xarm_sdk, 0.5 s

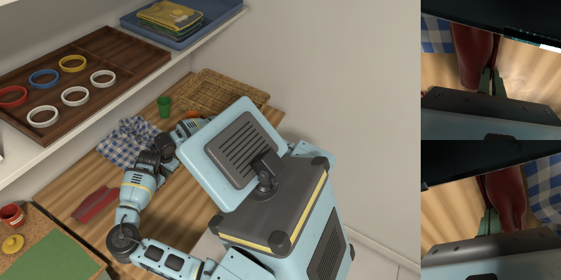R 571 -37 814, 3 0 -100, 100 0 3, 1. L 565 59 814, 4 -1 -100, -100 1 -4, 7. Base. Camera 54 502 1867, 33 -58 -74, -82 -56 7
right.set_servo_cartesian([570.9, -37.3, 813.7, 178.2, -0.2, 89.9])
right.set_gripper_position(11)
left.set_servo_cartesian([565.1, 58.7, 814.0, -177.8, -0.3, -90.3])
left.set_gripper_position(56)
base.move(0.0, 0.0, 0.0)

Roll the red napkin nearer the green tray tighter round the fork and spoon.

right.set_servo_cartesian([552.1, -35.6, 825.4, 179.8, -0.2, 89.9])
right.set_gripper_position(7)
left.set_servo_cartesian([547.5, 61.7, 823.4, -179.6, 0.2, -89.9])
left.set_gripper_position(57)
base.move(0.0, 0.1, 0.0)
